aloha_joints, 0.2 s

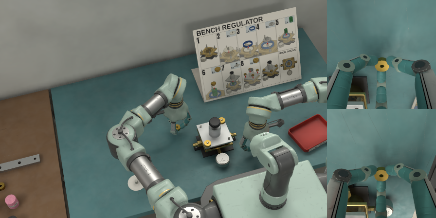R joints 88 34 -97 124 -127 102 88, 395 -124 40, 0 0 -100, -87 49 0, 18, tips 0 -18 145, 15 8 145, -15 8 145. L joints 85 24 -89 80 -128 106 53, 569 120 41, 0 0 -100, 86 50 0, 19, tips 0 18 145, 15 -7 145, -15 -9 146. Torso joints 297. Base. Camera -473 340 1523, 61 -10 -79, -26 -96 -7
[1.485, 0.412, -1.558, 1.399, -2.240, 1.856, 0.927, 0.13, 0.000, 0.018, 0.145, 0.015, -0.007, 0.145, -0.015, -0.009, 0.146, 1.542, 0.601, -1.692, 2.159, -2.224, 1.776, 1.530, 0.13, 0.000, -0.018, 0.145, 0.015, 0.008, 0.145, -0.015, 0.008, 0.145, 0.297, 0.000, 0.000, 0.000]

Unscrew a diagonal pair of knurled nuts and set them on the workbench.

[1.479, 0.412, -1.559, 1.399, -2.243, 1.851, 0.931, 0.02, 0.000, 0.011, 0.142, 0.005, -0.003, 0.140, -0.005, -0.003, 0.141, 1.535, 0.602, -1.694, 2.158, -2.230, 1.772, 1.532, 0.02, 0.000, -0.008, 0.140, 0.001, 0.001, 0.137, 0.001, 0.001, 0.137, 0.297, 0.000, 0.000, 0.000]
